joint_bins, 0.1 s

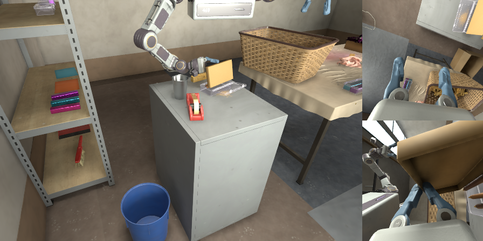R joints 34 39 40 106 -71 -28 -66, 157 -40 838, 38 91 18, 20 12 -97, 1. L joints 155 38 43 109 73 -44 78, 355 254 1093, 4 -3 -100, -94 -35 -2, 72. Torso joints 475. Base. Camera 1170 -370 1204, -82 12 -56, 15 99 0

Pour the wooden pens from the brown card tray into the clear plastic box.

127 128 130 128 130 127 127 0 128 128 128 128 128 128 128 255 128 128 128 128
